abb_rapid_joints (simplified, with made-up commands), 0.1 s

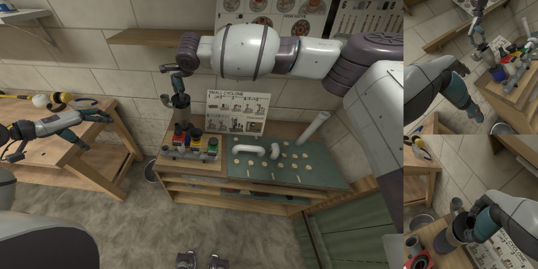R joints 104 18 -94 96 64 -62 57, 694 179 378, 0 1 -100, 86 50 1, 38, tips 21 30 153, 30 88 155, 5 88 154. L joints -13 41 46 126 87 -69 -29, 444 482 335, 36 -20 -91, -79 45 -41, 119, tips 21 14 152, 30 -130 154, 6 -130 154. Torso joints 557. Base. Camera 121 8 754, 65 7 -75, 11 -99 0
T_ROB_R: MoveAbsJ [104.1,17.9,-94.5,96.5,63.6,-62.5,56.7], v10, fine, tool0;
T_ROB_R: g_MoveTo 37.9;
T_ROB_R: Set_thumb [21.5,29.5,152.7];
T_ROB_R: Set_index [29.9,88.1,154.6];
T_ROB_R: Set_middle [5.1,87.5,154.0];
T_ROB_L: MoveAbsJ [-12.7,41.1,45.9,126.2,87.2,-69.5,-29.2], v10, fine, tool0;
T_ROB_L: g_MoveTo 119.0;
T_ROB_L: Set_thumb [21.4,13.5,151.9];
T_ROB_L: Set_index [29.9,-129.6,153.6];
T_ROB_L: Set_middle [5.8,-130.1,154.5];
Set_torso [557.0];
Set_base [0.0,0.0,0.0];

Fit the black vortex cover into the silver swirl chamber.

T_ROB_R: MoveAbsJ [103.3,17.9,-94.8,96.6,62.5,-62.1,57.1], v60, fine, tool0;
T_ROB_R: g_MoveTo 23.0;
T_ROB_R: Set_thumb [24.5,58.4,143.9];
T_ROB_R: Set_index [29.3,67.5,149.1];
T_ROB_R: Set_middle [6.2,79.5,152.0];
T_ROB_L: Set_index [30.0,-129.6,153.6];
Set_base [0.0,0.2,0.0];
